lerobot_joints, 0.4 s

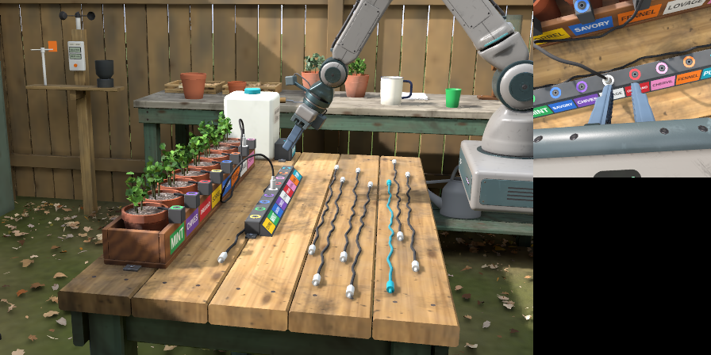R joints 0 32 -4 119 -7 -1 10, 608 -45 152, 50 -7 -86, -12 -99 1, 23. Torso joints 600. Base. Camera 324 1576 487, 20 -95 -25, -98 -21 1
{"j1.pos": 0.2, "j2.pos": 32.2, "j3.pos": -4.5, "j4.pos": 118.7, "j5.pos": -6.8, "j6.pos": -1.2, "j7.pos": 10.0, "grip.pos": 21, "t1.pos": 600.1, "forward.pos": 0.0, "left.pos": 0.0, "turn_left.pos": 0.0}

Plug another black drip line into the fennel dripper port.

{"j1.pos": 20.2, "j2.pos": 33.2, "j3.pos": 14.7, "j4.pos": 104.8, "j5.pos": -10.4, "j6.pos": 27.9, "j7.pos": -4.2, "grip.pos": 21, "t1.pos": 600.1, "forward.pos": 0.0, "left.pos": 0.0, "turn_left.pos": 0.0}
